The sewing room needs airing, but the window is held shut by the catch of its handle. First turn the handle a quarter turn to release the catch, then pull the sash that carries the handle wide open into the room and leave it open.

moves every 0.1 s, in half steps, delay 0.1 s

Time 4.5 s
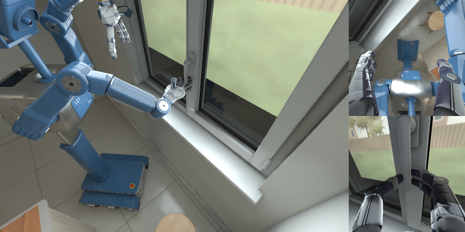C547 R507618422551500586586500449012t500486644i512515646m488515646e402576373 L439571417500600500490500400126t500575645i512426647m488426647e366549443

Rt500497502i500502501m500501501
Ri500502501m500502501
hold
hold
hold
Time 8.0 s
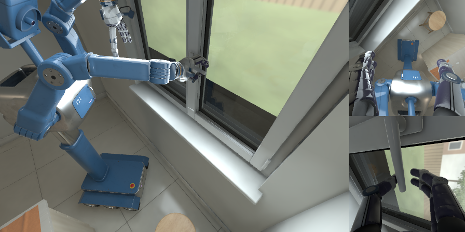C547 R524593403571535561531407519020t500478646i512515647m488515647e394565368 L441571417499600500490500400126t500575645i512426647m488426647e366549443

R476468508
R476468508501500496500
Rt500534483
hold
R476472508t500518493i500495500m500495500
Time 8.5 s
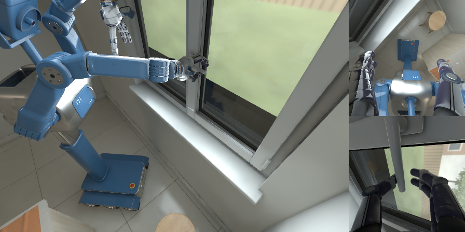C547 R524592403572536560529407521021t500477646i512515647m488515647e393565369 L441571417499600500490500400126t500575645i512426647m488426647e366549443

R480486508t500507498
R484504509498500498500t500504499i500495500m500495500
R486520510498498498500t500503499i500495500m500495500
R490526508498498498500i500495500m500495500
R489520502i500495500m500495500
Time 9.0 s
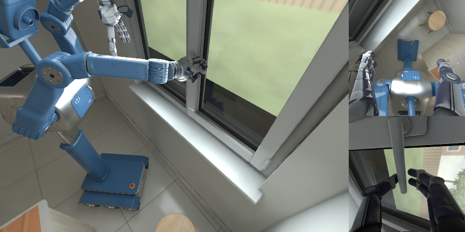C547 R523594404573534559527406521014t500478646i512509647m488509647e394565369 L439570418500600500490500400126t500575645i512426647m488426647e366549443

R487510495500498500500t500504499i500498499m500498499
R476502487500496500500t500515495i500491495m500491495
R464500477500494500500t500526488i500483490m500482490
R452498462500492502500t500529484i500476486m500475486
R444498451500492502500t500520488
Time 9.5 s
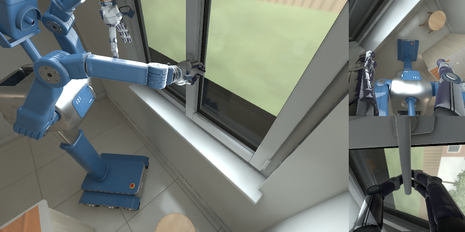C547 R521597401571535561526406523000t500493640i512501643m488502644e392564368 L440571418500600500490499400126t500575645i512426647m488426647e366549443

R442494440500490500500t500517491i500483491m500482490
R443494438500490500500t500517491
R447494437498490502500t500489506i500508505m500507504
R451494436498490502500t500501501i500499500m500498499
R454494432498490502500t500492504i500504502m500504502
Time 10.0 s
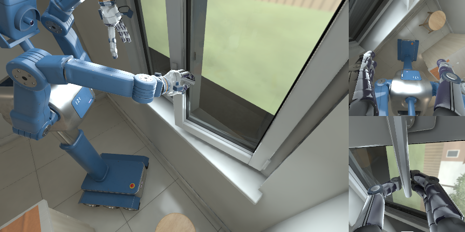C547 R509596386566536566525407525000t500492642i512500644m488500644e385558357 L440571418500600500490500400126t500575645i512426647m488426647e366549443

R456498431498488502500t500506498i500493497m500493497
R459498427498490502500t500517491i500485492m500483491
R463498426498490502500t500518490
R466498422500490502500
R468496423500490502500t500518489i500485491m500483490
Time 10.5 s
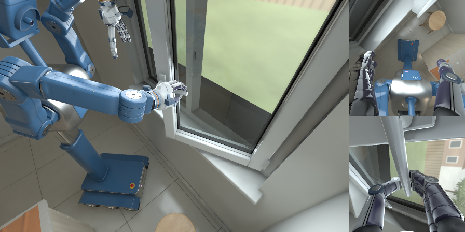C547 R500596369559537572523407529000t500494642i512497644m488499644e381557342 L439571418500600500490500400126t500575645i512426647m488426647e366549443

R472496423498492502500t500521487i500483489m500482488
R473496426498492502500
R477496428498492502500t500521487i500482489m500481488
R481496431498492502500
R483496438500492502500
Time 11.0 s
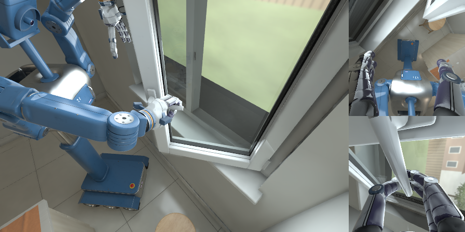C547 R494597350552539576522408532000t500495641i512497643m488498644e380561328 L440571418500600500490500400126t500575645i512426647m488426647e366549443

R484496444500494502500t500521487
R487496451498496500500
R488496457498496500500
R487496463500496500500m500481489
R487500471500496502500
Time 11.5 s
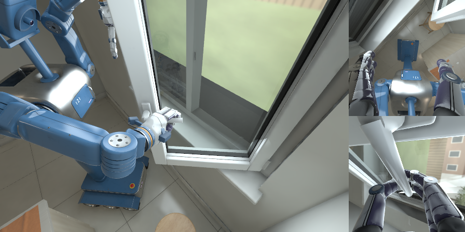C547 R493597337547540579521408535000t500495641i512496643m488498644e383568321 L439571417500600500490500400126t500575645i512426647m488426647e366549443

R488502477500498502500m500481488
R487502483500500502500i500482489
R486504489502500502500m500481488
R485504495
R486504499502500502500
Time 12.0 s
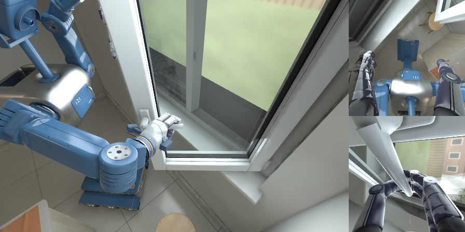C547 R493597331544541580520409535000t500495641i512496643m488497644e387573319 L439571417500600500490500400126t500575645i512426647m488426647e366549443

hold
hold
Rt500522486
Rt500517490i500487492m500486491
R482506507t500506497i500495497m500495497
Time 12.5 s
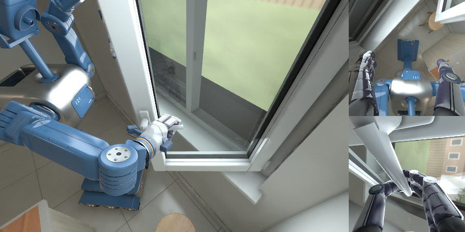C547 R493596331545540580519408535000t500495641i512495643m488497644e388574319 L439571417500600500490500400126t500575645i512426647m488426647e366549443

R482506507t500499500i500501500m500501500
R481506504t500498500i500503500m500503500
R480506500t500497500i500505500m500505500
R477502494502502502500t500481502i500521502m500517501
R472500487502502500500t500468503i500528503m500524502
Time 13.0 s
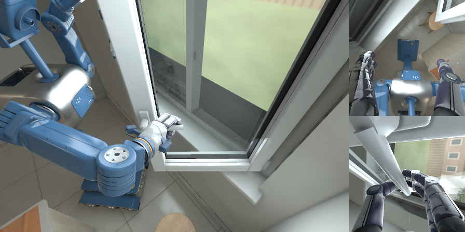C547 R493595330545540580520408535000t500489642i512500644m488501644e387574318 L440571418500600500490500400126t500575645i512426647m488426647e366549443

R462496472505502497500t500470501i500526502m500528501
R453494458509502496500t500490501i500517501m500519501
R439498448518500491500t500504500
R425510447527496489500m500503501
R409528454536492484500
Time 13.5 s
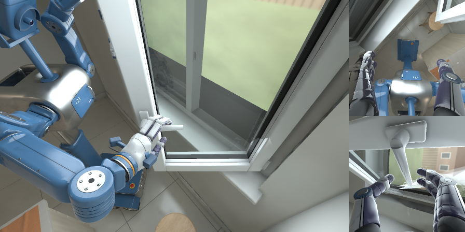C547 R483594321547530583514405526047t500465645i512529647m488530646e380573311 L439571418500600500490500400126t500575645i512426647m488426647e366549443

R400544469542488482500
R400560501547486480500
R410564532546486482500
R422564558542488484500
R431560572537492487500
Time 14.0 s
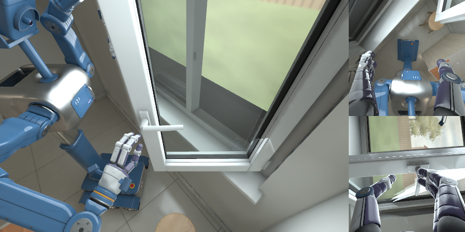C547 R461606321538488592496401489045t500468645i512530647m488530647e363582294 L439570417500600500490500400126t500575645i512426647m488426647e366549443

R441554586534496492500
R452546593529502497500
R468538602524508503500
R486530605517512507500
R503526613512518514500
